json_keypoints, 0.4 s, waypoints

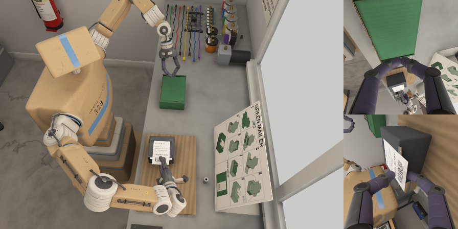R 419 -269 93, -30 84 -45, 2 -47 -88, 21, tips 0 -18 146, 0 19 146. L 428 189 161, 22 -41 -89, 97 -1 24, 0, tips 0 7 145, 0 -6 146. Base. Camera 483 -662 1101, -3 54 -84, 100 8 2
{"right": {"points": [455.4, -369.2, 147.2, 418.3, -259.2, 110.6, 419.3, -278.3, 74.8], "thumb": [0.0, -18.4, 145.7], "index": [0.0, 18.8, 146.4]}, "left": {"points": [402.3, 238.2, 267.4, 438.1, 189.1, 163.5, 418.7, 189.3, 158.6], "thumb": [0.0, 7.5, 145.3], "index": [0.0, -6.1, 146.1]}, "base": [0.0, 0.0, 0.000]}

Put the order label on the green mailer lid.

{"right": {"points": [454.8, -369.0, 146.6, 418.0, -261.8, 104.7, 418.6, -275.2, 79.5], "thumb": [0.0, -12.0, 145.7], "index": [0.0, 12.4, 146.3]}, "left": {"points": [402.3, 238.2, 267.3, 438.3, 189.0, 163.5, 418.6, 189.1, 158.6], "thumb": [0.0, 4.7, 144.3], "index": [0.0, -2.0, 144.7]}, "base": [0.1, -0.2, 0.000]}
